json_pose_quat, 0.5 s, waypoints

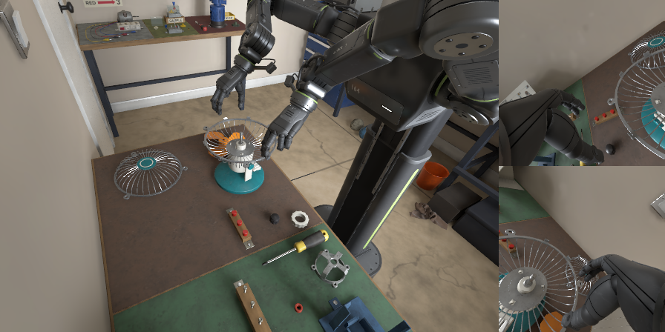R 458 -216 232, 1 0 -100, 99 12 1, 62, tips 12 2 105, 20 77 105, 5 76 105, -8 34 55, -18 33 50. L 423 4 230, 1 1 -100, -96 -28 -1, 66, tips 13 0 105, 20 -78 106, 5 -78 105, -8 -34 56, -18 -33 50. Base. Camera 740 428 651, -36 -64 -68, -89 44 6
{"right": {"position": [0.458, -0.216, 0.232], "rotation": [0.001, 0.664, 0.748, 0.004], "gripper": 0.062, "thumb": [0.012, 0.002, 0.105], "index": [0.020, 0.077, 0.105], "middle": [0.005, 0.076, 0.105], "ring": [-0.008, 0.034, 0.055], "little": [-0.018, 0.033, 0.050]}, "left": {"position": [0.423, 0.004, 0.230], "rotation": [0.004, -0.800, 0.600, -0.001], "gripper": 0.066, "thumb": [0.013, 0.000, 0.105], "index": [0.020, -0.078, 0.106], "middle": [0.005, -0.078, 0.105], "ring": [-0.008, -0.034, 0.056], "little": [-0.018, -0.033, 0.050]}, "base": [0.000, 0.000, 0.000]}

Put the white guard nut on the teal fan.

{"right": {"position": [0.412, -0.039, 0.231], "rotation": [0.002, 0.609, 0.793, 0.001], "middle": [0.005, 0.077, 0.105]}, "left": {"position": [0.447, 0.199, 0.241], "rotation": [0.001, -0.644, 0.765, 0.000], "thumb": [0.013, -0.001, 0.105]}}
